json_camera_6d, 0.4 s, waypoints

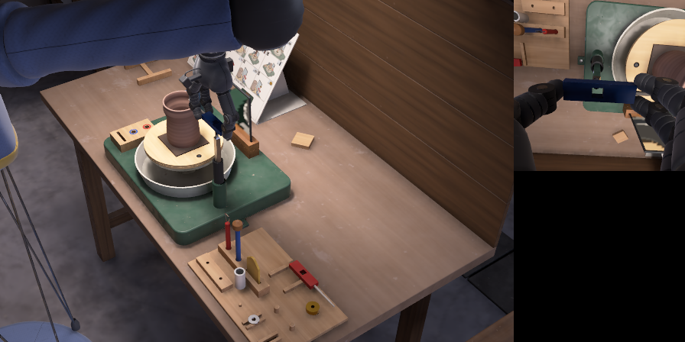R -98 -118 1716, 0 75 66, -57 -54 62, 79, tips 0 -51 176, 15 50 178, -15 50 178. Base. Camera 2106, 0 -76 -65
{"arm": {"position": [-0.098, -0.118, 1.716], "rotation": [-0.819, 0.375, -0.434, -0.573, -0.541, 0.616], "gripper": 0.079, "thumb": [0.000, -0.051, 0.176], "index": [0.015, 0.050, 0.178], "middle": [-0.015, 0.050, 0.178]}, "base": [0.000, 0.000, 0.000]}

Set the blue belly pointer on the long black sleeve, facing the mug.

{"arm": {"position": [-0.096, -0.082, 1.746], "rotation": [-0.814, 0.386, -0.433, -0.580, -0.549, 0.601], "gripper": 0.064, "thumb": [0.000, -0.038, 0.175], "index": [0.015, 0.039, 0.177], "middle": [-0.015, 0.040, 0.177]}, "base": [0.000, 0.000, 0.000]}
